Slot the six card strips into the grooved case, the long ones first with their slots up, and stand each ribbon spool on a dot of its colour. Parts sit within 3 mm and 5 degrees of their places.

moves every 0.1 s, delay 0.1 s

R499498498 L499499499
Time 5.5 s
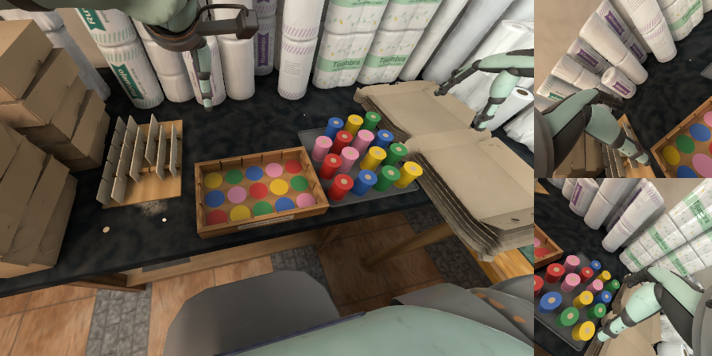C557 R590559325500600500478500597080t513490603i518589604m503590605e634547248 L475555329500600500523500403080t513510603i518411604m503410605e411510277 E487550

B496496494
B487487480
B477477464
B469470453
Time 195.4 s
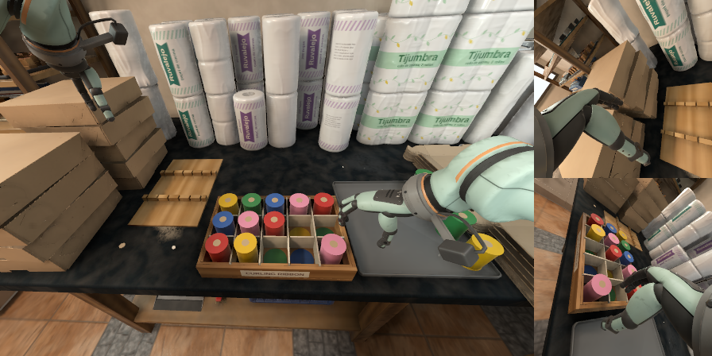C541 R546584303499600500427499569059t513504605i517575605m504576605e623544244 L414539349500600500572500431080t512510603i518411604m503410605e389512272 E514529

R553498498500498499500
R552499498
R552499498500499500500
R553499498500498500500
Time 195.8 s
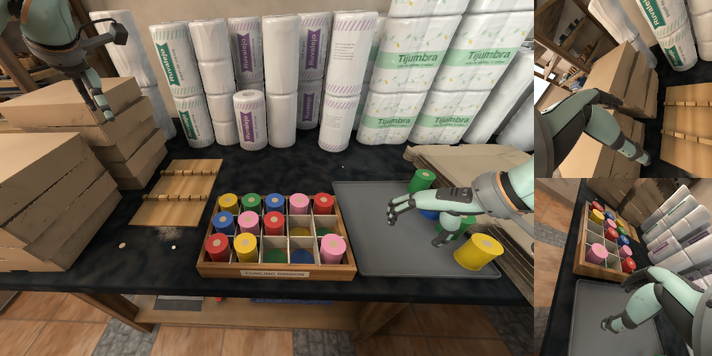C541 R570584303499600500426499567059t513504605i517575605m504576605e630543228 L414539349500600500572500431080t512510603i518411604m503410605e389512272 E514529

R553499498
R552499498500499499500
R550501498500498499500
R548506498
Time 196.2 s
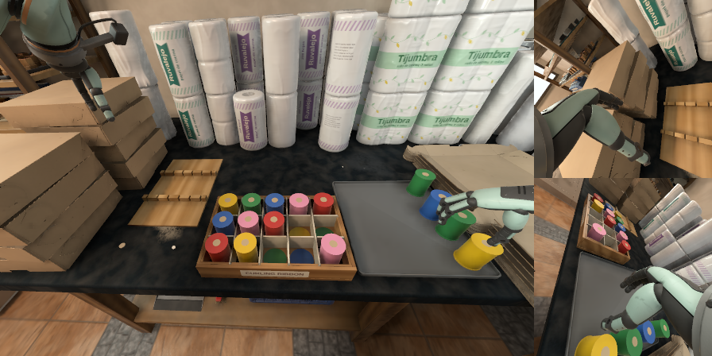C541 R590584302499600501424499565059t513504605i517575605m504576605e631542220 L414539349500600500572500431080t512510603i518411604m503410605e389512273 E514529

R535510498499499499500
R520513498
R508510499500500499500
hold
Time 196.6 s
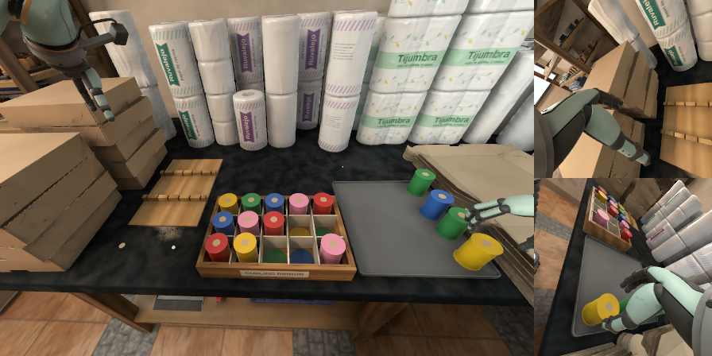C541 R604590302500600500423500564059t513504605i517575605m504576605e631543217 L414539349500600500572500431080t512510603i518411604m503410605e389512273 E514529

R499499499
hold
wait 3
R498498499
hold
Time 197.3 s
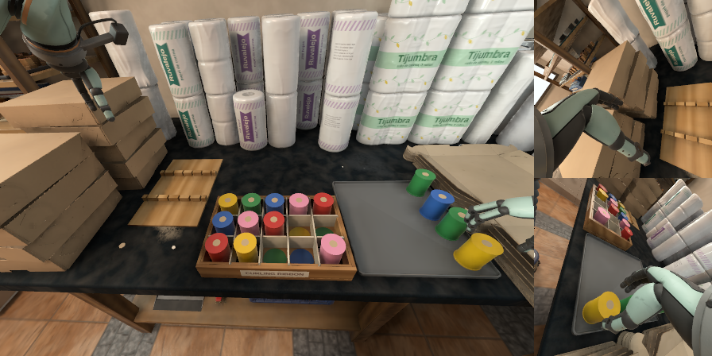C541 R604590302500600500423500564059t513504605i517575605m504576605e632543217 L414539349500600500572500431080t512510603i518411604m503410605e389512273 E514529

hold
R500499499
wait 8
R500506499
R500515499t500501500i500497500m500497500
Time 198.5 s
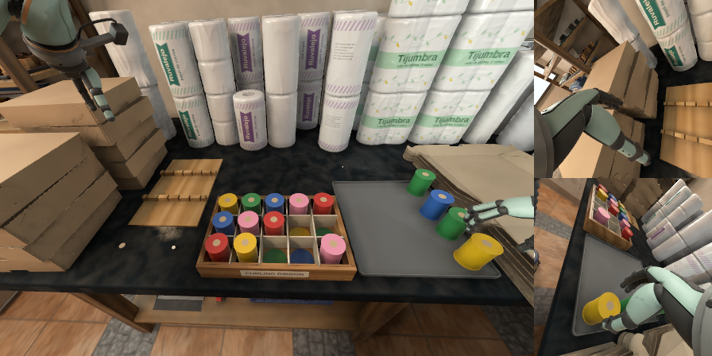C541 R604590302500600500423500564059t513504605i517575605m504576605e632543217 L414539349500600500572500431080t512510603i518411604m503410605e389512273 E514529

R500517499t500503500m500499500
R500515499t500517499i500489500m500494500
R500509499t500503500i500498500m500498500
Rt500513498i500490499m500493499
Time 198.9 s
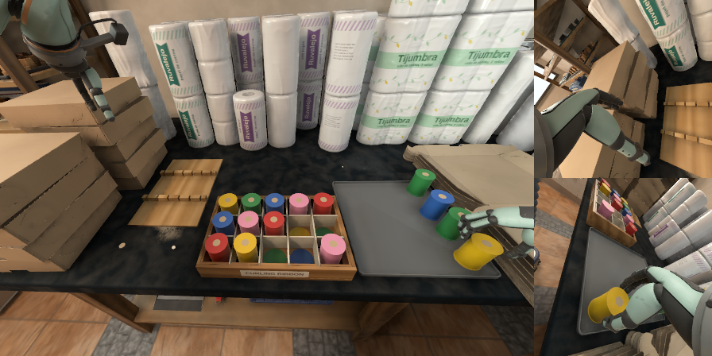C541 R604598302500600500423500564051t513508605i517571605m504573605e632546217 L414539349500600500572500431080t512510603i518411604m503410605e389512273 E514529

Rt500494500i500503500m500501500
Rt500498500i500501500m500498500
Rt500499500i500499500
Rt501517497i500488499m500494499
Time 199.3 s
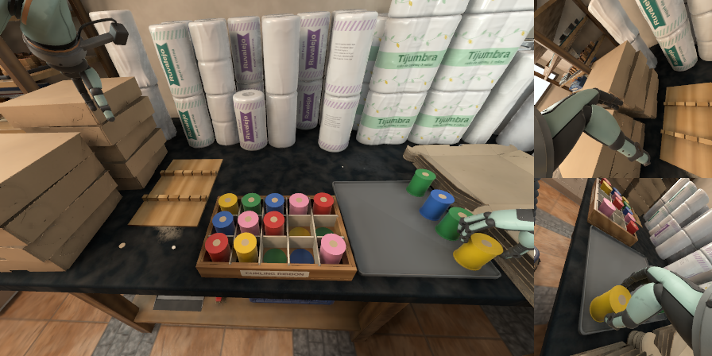C541 R604598302500600500423500564047t513510605i517570605m504569605e632546217 L414539349500600500572500431080t512510603i518411604m503410605e389512273 E514529

Rt502532492i500478496m500489498
Rt504541485i500472493m500487497
Rt504537487i499474493
R499497499t504534488i498476494
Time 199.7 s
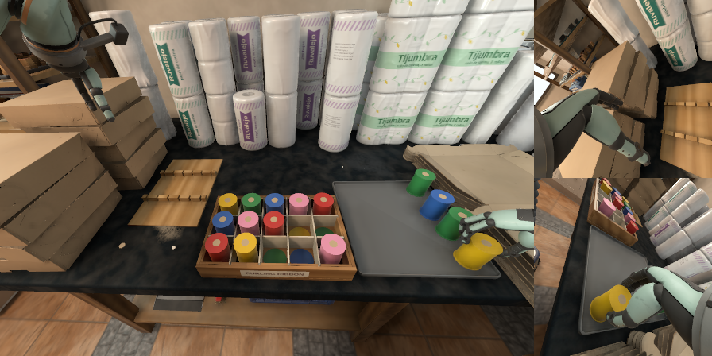C541 R604598302500600500423500564039t512515604i519567605m503567605e632546217 L414539349500600500572500431080t512510603i518411604m503410605e389512273 E514529

R499488499t503528492i498480496m500491498
R498476499t502520496i499485498m500494499
R493462500500501500500t502514498i500489499m501496500
R486454501500502500500t501510498i500491499m501497500
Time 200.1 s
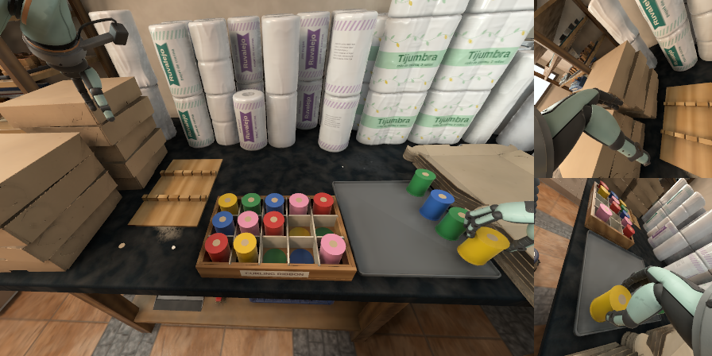C541 R603591302500600500424500565040t513514604i517567605m503567605e632544217 L414539349500600500572500431080t512510603i518411604m503410605e389512272 E514529

R473458504500502500500t501508499i500493499m500498500
R460467507500502500500t501506499i500495499
R452481508500502500500t501508499i500493499
R448492509500502501500t501514498i500490499m500496499e495500528
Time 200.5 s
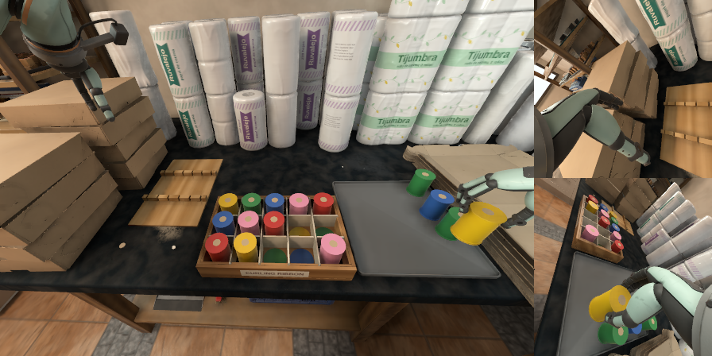C541 R587575305501600500426501567042t513513604i518567605m503567605e630541224 L414539349500600500572500431080t512510603i518411604m503410605e389512273 E514529

R446496509500502501500t501521496i499485498m501494499
R445497508501502500500t502526494i499483497m501492498
R446498508501502500500t502525494
R446499509500502501500t502522495i499484497m500493499
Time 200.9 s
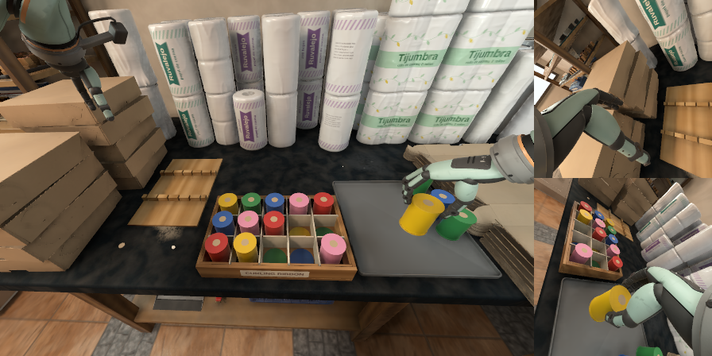C541 R563574310501600500428501570040t513514604i518567605m504566605e626541238 L414538349500600500572500431080t512510603i518411604m503410605e389512272 E514529

R446499509500502501500t502520496i499486498m500494499
R446499509t501518496i500487498m500495499
R446499509501502501500t501515497i500489498m500496499
R447499508t501513498i500491499m500497499
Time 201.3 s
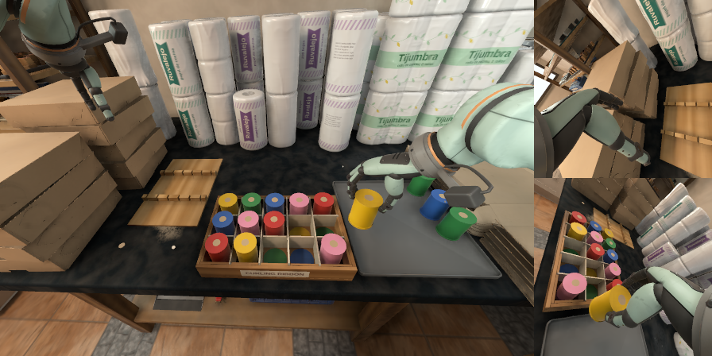C541 R541574314501600500430501571040t513513604i518567605m503566605e618540252 L414538349500600500572500431080t512510603i518411604m503410605e389512272 E514529

R448499508500502501500t501512498
R451501508500502500500
R463505506501502500500t501514498i499489499
R477507504501501501500t501517497i499487498m501495499
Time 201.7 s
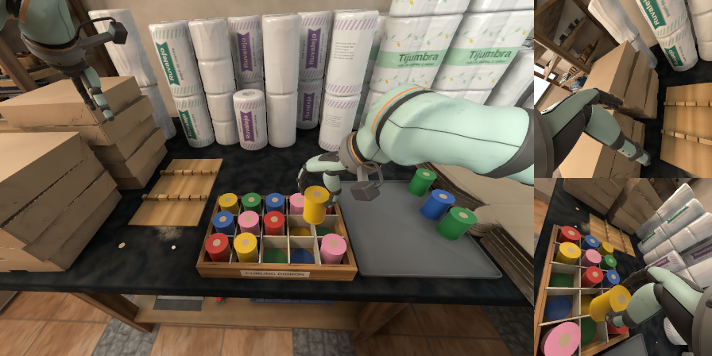C541 R518576318501600500432501574041t513513604i518567605m503567605e601538270 L414539349500600500572500431080t512510603i518411604m503410605e389512272 E514529

R490505501t501519496i499486498
hold
hold
hold
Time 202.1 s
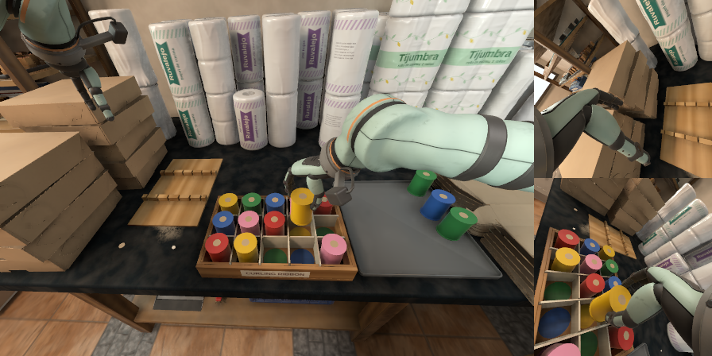C541 R515577318500600500432500574041t513513604i517567605m504567605e598539271 L414538349500600500572500431080t512510603i518411604m503410605e389512272 E514529

hold
Rt502517497i500487498
hold
R502498499
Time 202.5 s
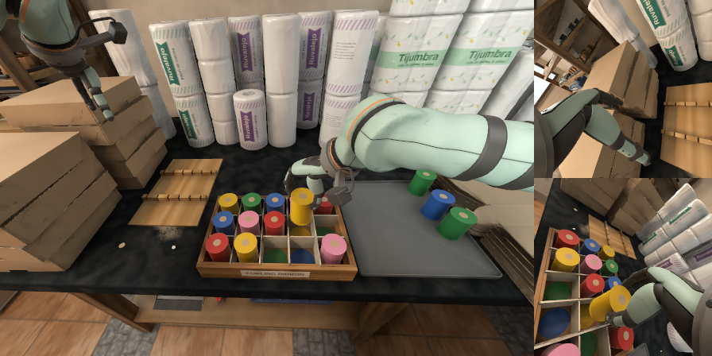C541 R515577318500600500432500574041t513513604i518567605m504567605e598539271 L414539349500600500572500431080t512510603i518411604m503410605e389512272 E514529

Ri499488498
Rt501516497
hold
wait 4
R502506498
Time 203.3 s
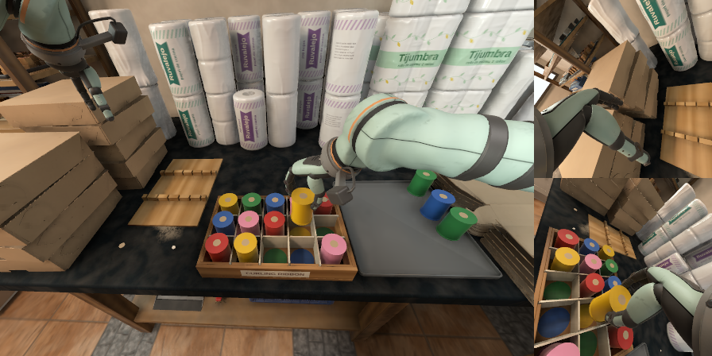C541 R515577319500600500432500574041t513513604i518567605m504567605e599539271 L414539349500600500572500431080t512510603i518411604m503410605e389512272 E514529

R502516498
R501525498
R501530498
R501527498
